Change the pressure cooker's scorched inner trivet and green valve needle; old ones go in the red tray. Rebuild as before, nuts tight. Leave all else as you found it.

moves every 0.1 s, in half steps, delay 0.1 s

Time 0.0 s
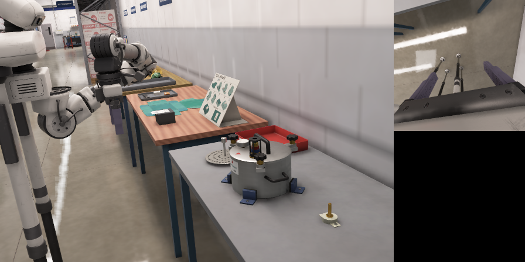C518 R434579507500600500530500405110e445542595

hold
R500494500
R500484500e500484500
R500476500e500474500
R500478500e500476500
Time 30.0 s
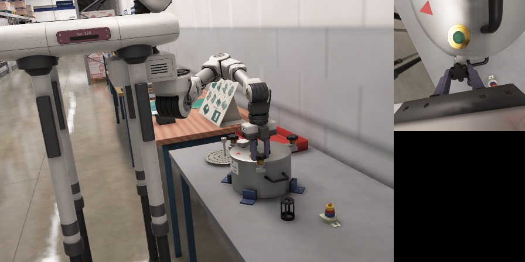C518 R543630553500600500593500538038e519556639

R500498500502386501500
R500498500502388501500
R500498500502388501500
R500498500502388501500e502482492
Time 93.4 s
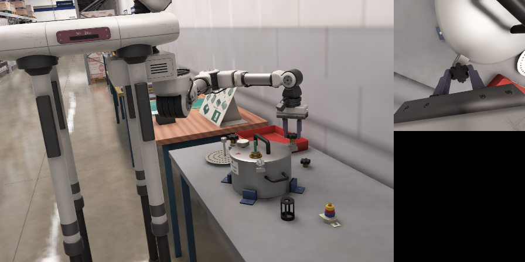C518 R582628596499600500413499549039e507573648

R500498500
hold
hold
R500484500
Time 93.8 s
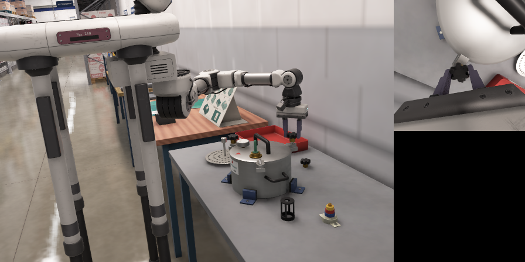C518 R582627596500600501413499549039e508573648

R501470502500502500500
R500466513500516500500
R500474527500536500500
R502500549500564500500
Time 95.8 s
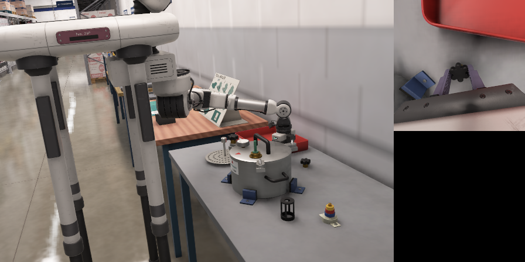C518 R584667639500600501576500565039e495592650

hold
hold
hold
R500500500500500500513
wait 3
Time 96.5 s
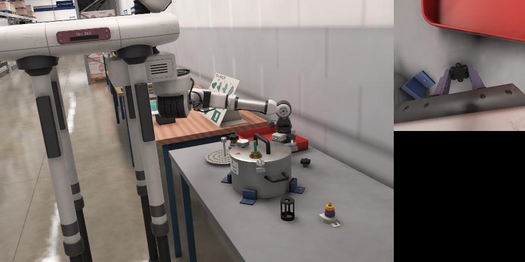C518 R584667639500600500576500565045e495592650

hold
hold
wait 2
R500486500
R500466500
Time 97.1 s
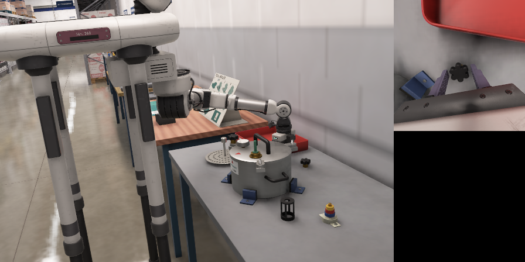C518 R584667639500600500576500565052e495592650

R497434497500504500500
R489410495500508500500
R476398491500518500500
R461400482500528500500
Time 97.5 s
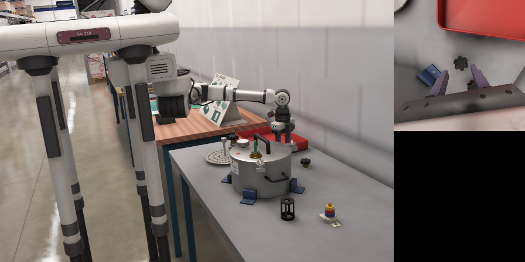C518 R582652638500600501579499562052e493585652

R447410476498540499500
R434420470498550501500e441466510
R422432467499558502500
R415442462499564502500
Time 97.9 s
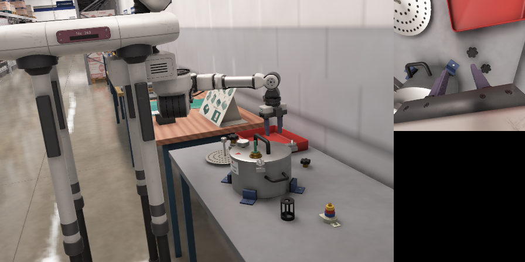C518 R570633632500600500594499534052e483575654

R408452460499568502500
R404460459499570502500
R402470456498572501500
R400476456498574501500e414506489
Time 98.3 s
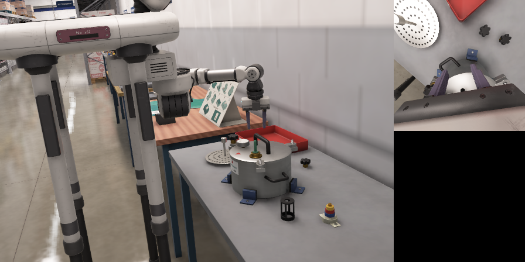C518 R550623624500600501599500484052e466570654

R402486456499574502500e419518486
R410496459499568502500e424518484
R432504469498550501500
R458510481498532501500
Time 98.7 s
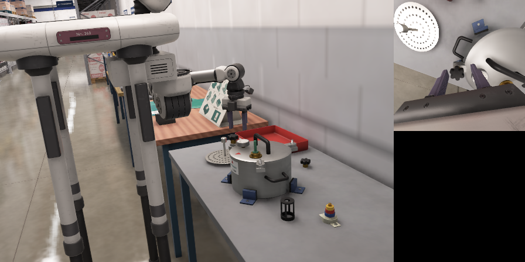C518 R530620615500600501578501437052e448572651

R481508492
R496504499500504500500
hold
hold
R501516498
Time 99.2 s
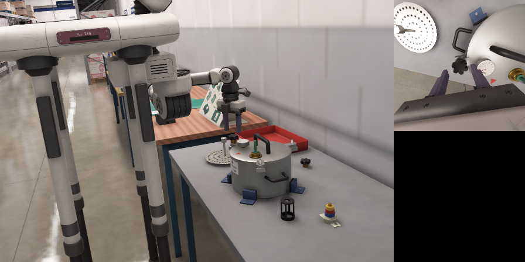C518 R526622614500600501571500430052e443574650

R501532498499502502500
R501538498
R500534500
R498520499
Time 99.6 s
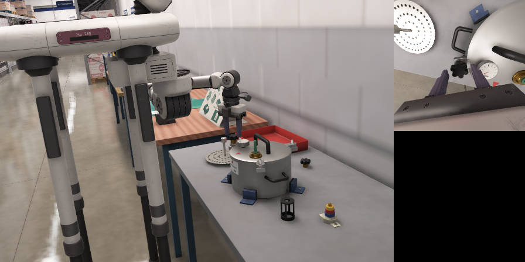C518 R526627613499600500571501429052e444576650

hold
R500500500
R500500500500500500460
R500500500500500500460
R500500500500500500460
hold
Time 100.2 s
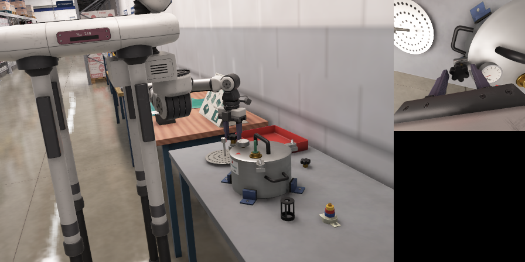C518 R526630613499600500571501429052e443578650

R500500500500500500460
R500500500500500500490
R500500500500500500490
R500500500500500500490
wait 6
R500500500500454500500
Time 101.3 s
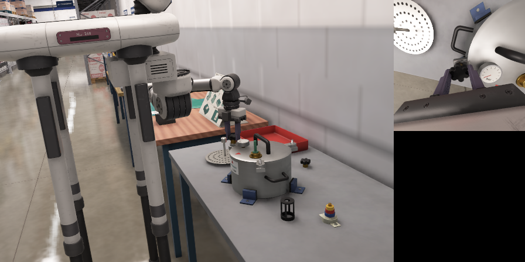C518 R526630613499600500571501429038e443578650

R500500500500410500500
R500500500500392500500
R500500500500390500500e498496499
R502500501500390500500
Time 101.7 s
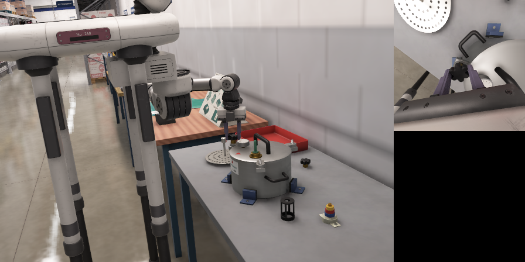C518 R526630613499600500600501495038e443576650

R502500501500390500500
R502500501502390501500e499494502
R502500501502390501500
R502498501502390501500
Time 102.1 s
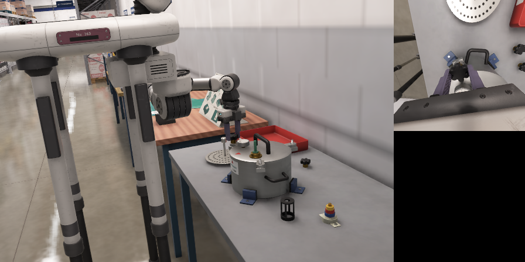C518 R526630613500600500579500562038e442575649

R502498501502390501500
R501500502502390501500
R501500502502390501500e502488501
R501500502501392502500
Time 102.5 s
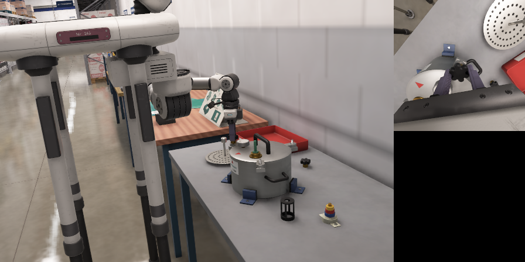C518 R526630613500600500509500600038e442573649

R501500502501392502500
R501498502501390502500e506488502
R501498502499390502500
R501498502499390502500
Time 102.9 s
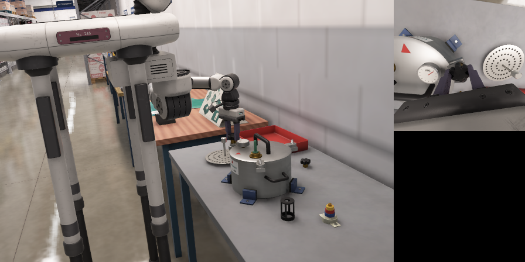C518 R526629613500600500434500575038e442571649

R501498502499390502500
R501498502499390502500e502486501
R501498502499390502500
R501498502499390502500e504492501
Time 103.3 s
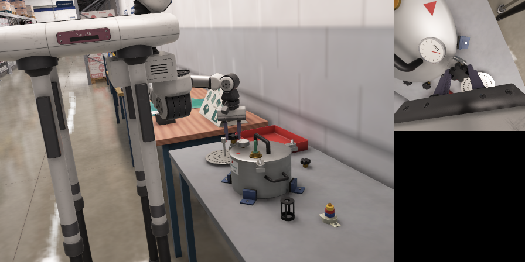C518 R526629613500600500400500504038e442568649

R501498502499398502512
R501500502499436502500
R501500502499476502500
hold
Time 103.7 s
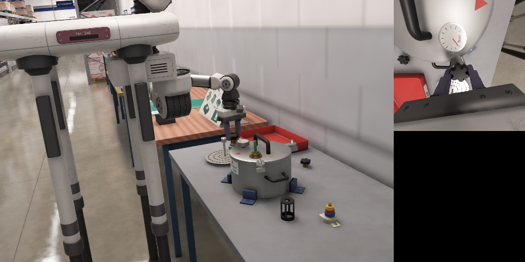C518 R526629613500600500415500448038e442566649

hold
hold
R498498499500508500500
R498498499500548500500
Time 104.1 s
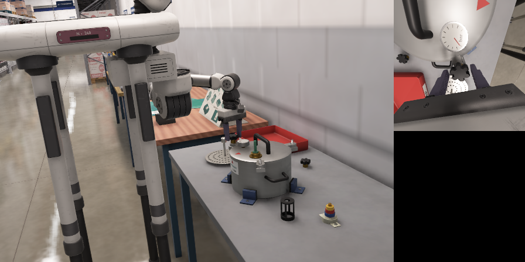C518 R526629614499600500415500448050e443566649

R500500500500592500500
R502502501500614500500
R500500500500616500500e499520502
R500500500500616500500
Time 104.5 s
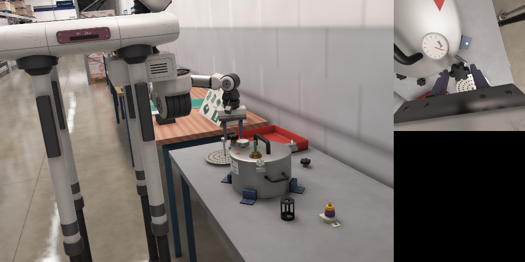C518 R526629614500600501401499512050e443567649

R500500500500618500500
R500500500498618499500
R500500500498618499500
R500500500500616500500e502514501
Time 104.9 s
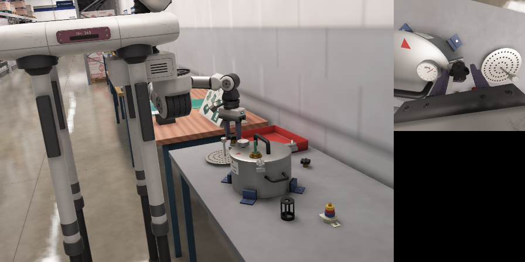C518 R526629614500600500445500584050e442570649

R500500500500616500500
R500500500500618500500
R500500500500618500500
R500500500500618500500
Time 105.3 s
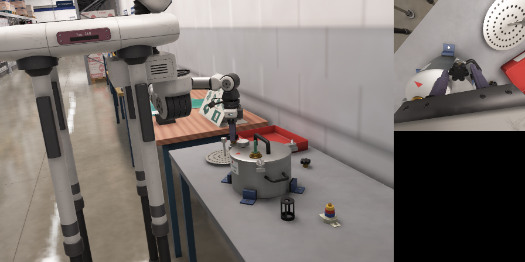C518 R526629614500600500539500592050e443573649

R500500500500618500500e502514501
R500500500500616500500
R500500500500616500500
R500500500498618499500
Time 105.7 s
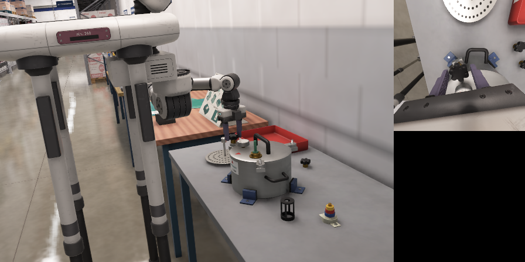C518 R526629614500600500596500530050e443575650

R500500500498618499500e502514499
R500500500500616500500
R500500500500616500500
R500500500500618500500
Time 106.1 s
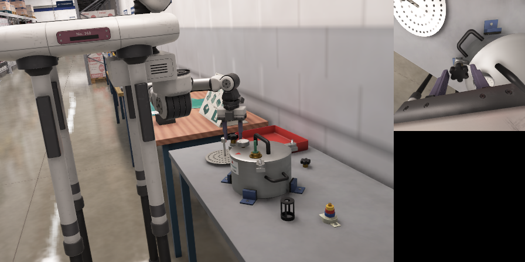C518 R526629614500600500584500446050e443577650

R500500500500618500500e506512500
R500500500500618500500
R500500500500610500460
R498500499500568500460
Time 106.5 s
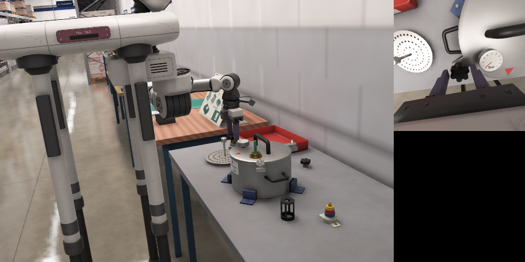C518 R526629614500600500523500403050e443579650

R500500500500524500460
R500500500500504500460
R499500502500500500490
R499500502500500500490
R499500502502500501490
hold
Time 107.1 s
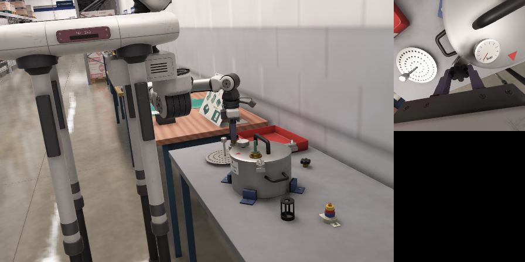C518 R526629613499600500503500400038e443579650

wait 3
R499500502502450501500
R499500502502402501500
R499500502502384501500e500496500
R499500502502382501500
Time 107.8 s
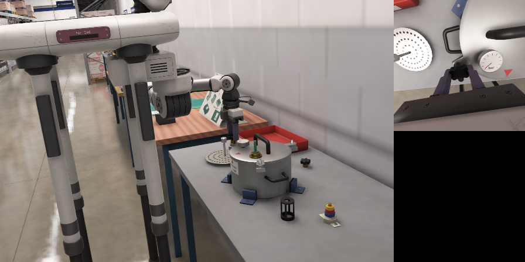C518 R526629613500600500547500411038e443578650

R499500502502382501500
R500500500501382502500
R500500500501382502500
R500500500501382502500
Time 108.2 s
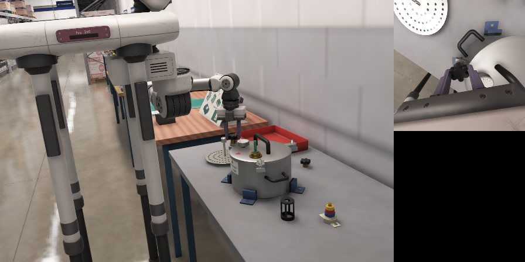C518 R526629613500600500598500479038e442577649

R499500502499382502500
R499500502499384502500
R502500501499384502500e506496502
R502500501499382502500
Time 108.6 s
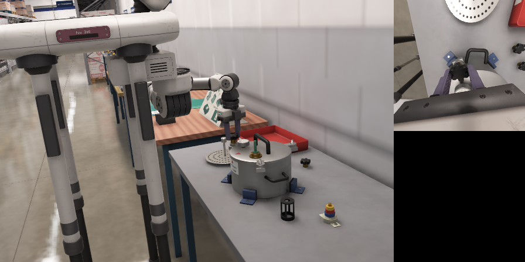C518 R526629613501600500579499561038e442575649

R502500501499382502500
R502500501499382502500
R501500502499382502500
R501500502499382502500
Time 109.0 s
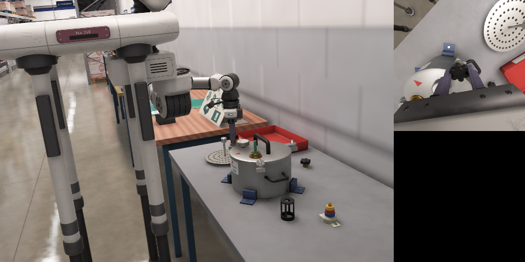C518 R526629613500600501503499600038e442573649

R501500502499382502500
R501500502500382500500
R501500502498382499500e501496498
R501500502498382499500
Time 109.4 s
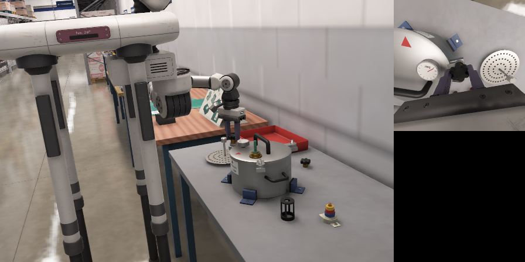C518 R526629613500600501426499567038e442569649

R501500502500384500500
R501500502500384500500
R501500502500382500500
R501500502500390500512
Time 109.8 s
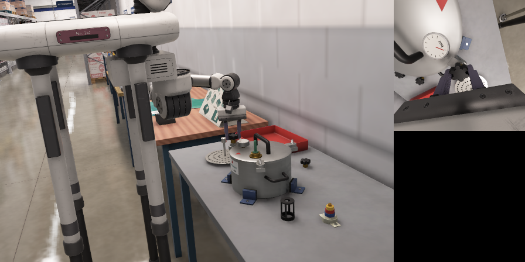C518 R526629613499600501401499487038e443567649

R501500502500430500500e500500500
R501500502500474500500
hold
hold
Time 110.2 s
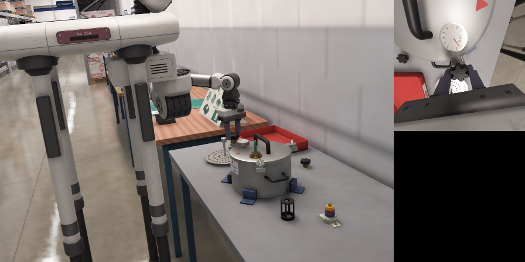C518 R526629613499600500415500447042e443566649

hold
R500500500500508500500
R500500500500548500500
R500500500500592500500
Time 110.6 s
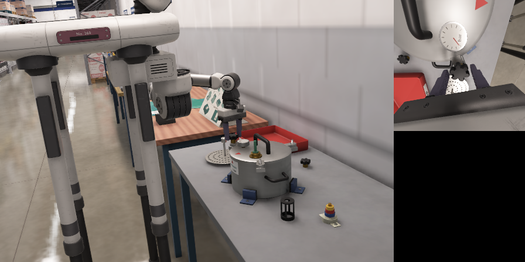C518 R526629614499600500412500452050e443566649

R500500500498614499500
R500500500498618499500
R500500500500618500500
R500500500500616500500e499516502
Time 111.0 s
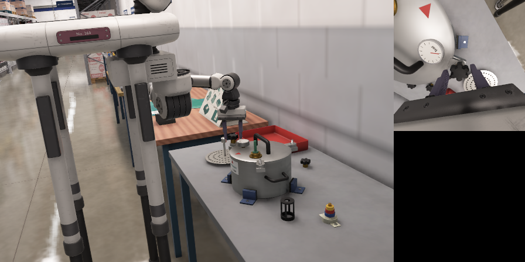C518 R526629614500600500410499543050e443568649

R500500500500616500500
R500500500500618500500
R500500500500618500500
R500500500498618499500
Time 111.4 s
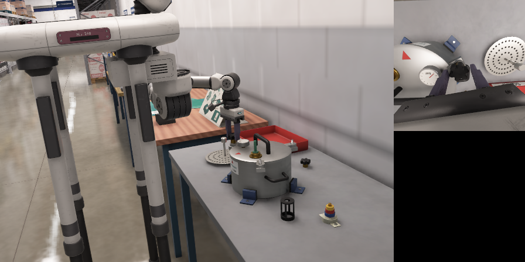C518 R526629614500600501465499594050e443570649

R500500500498616499500e500522500
R500500500500616500500
R500502500500618500500
R500502500500618500500
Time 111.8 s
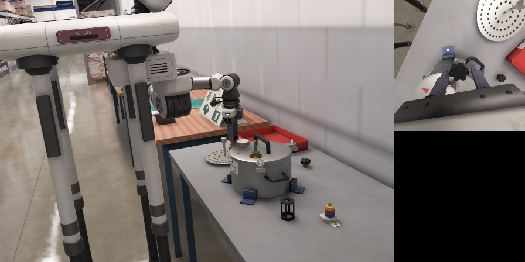C518 R526629614500600500549500587050e443574649

R500500500500616500500
R500498500500616500500e502512501
R501500498498618499500
R500500500498618499500
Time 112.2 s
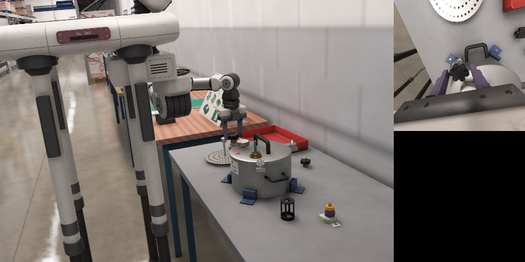C518 R526629614500600500598500519050e443576650

R500500500500618500500
R500500500500618500500
R500500500500616500500e506512500
R500500500500616500500
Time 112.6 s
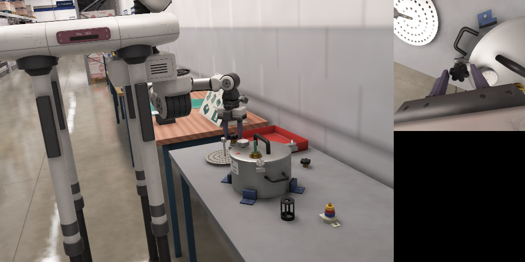C518 R526629614500600500577500437050e443577650

R500502500500618500500
R498502499500610500460
R500500500500568500460
R500498500500526500460
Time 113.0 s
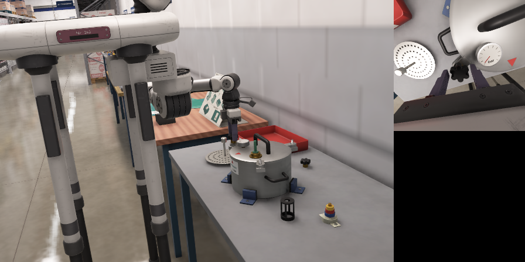C518 R526629613499600500508500400050e443579650

R500500500500504500460
R499500502500500500490
R499500502500498500490
R499500502500498500490
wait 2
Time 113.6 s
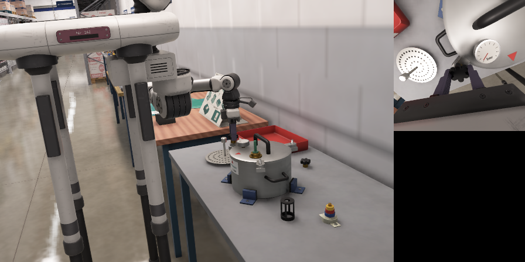C518 R526629613499600500503500400038e443579650

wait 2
R499500502502452501500e502502501
R499500502502404501500
R499498502502384501500
R499498502502382501500
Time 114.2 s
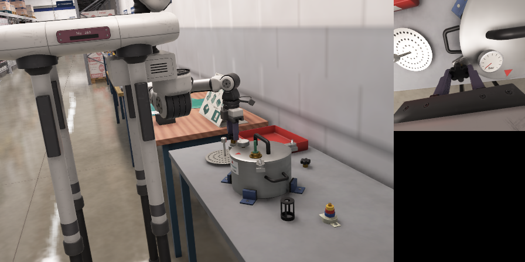C518 R526629613500600500547500411038e443579650

R500500500502382501500
R500500500502382501500
R500500500501382502500
R500500500501382502500e501492502
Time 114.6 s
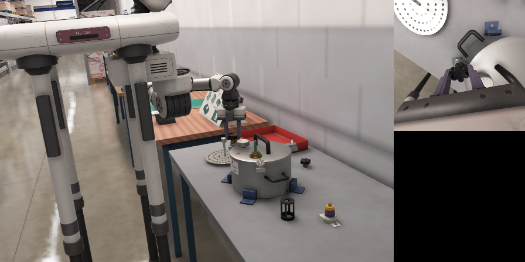C518 R526629614500600500600500490038e442576649

R500500500501382502500
R500500500499384502500
R502498501499384502500
R502498501499382502500e504490501
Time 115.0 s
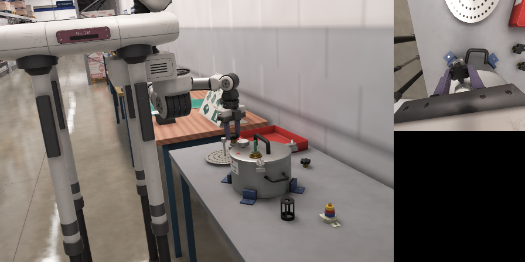C518 R526629613500600500579500561038e442575649

R502498501499382502500
R502498501499382502500
R502498501500382500500
R502500501500382500500e502492501
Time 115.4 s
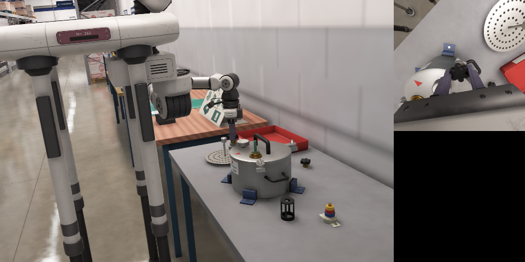C518 R526629613500600500493500600038e442571649

R501500502500382500500
R503498503500382500500
R503498503500382500500
R501498502500382500500
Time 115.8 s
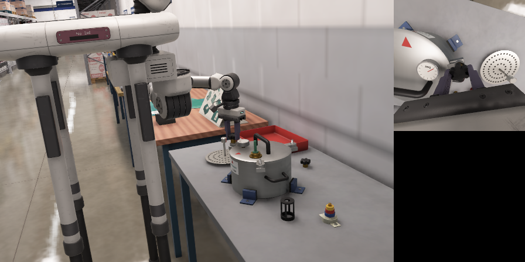C518 R526629613500600501426500567038e442570649

R501498502500382500500e498488499
R501498502500382500500
R501498502500382500500
R501498504500390500512
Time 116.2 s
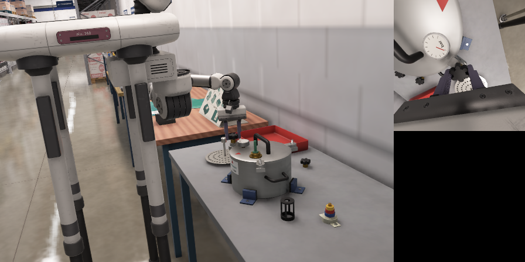C518 R526629613500600500401500486038e442567649

R501498504500432500500
R501498504500474500500
R499500502
R500500500500508500500e498508501
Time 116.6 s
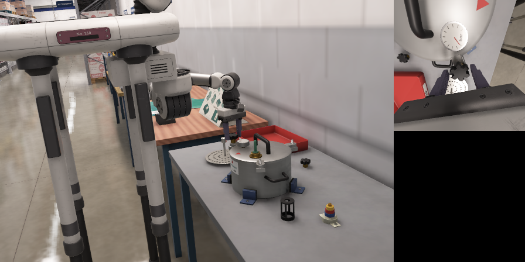C518 R526629614500600500416500446050e442564649

R501500498500550500500e499512502
R500500500500594500500
R500500500500614500500
R500500500500616500500e499516502
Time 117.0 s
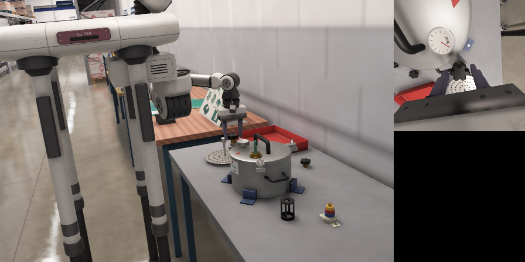C518 R526629614500600500400500490050e442566649

R500500500500616500500
R500500500500618500500
R500500500500618500500e499520502
R500500500500618500500
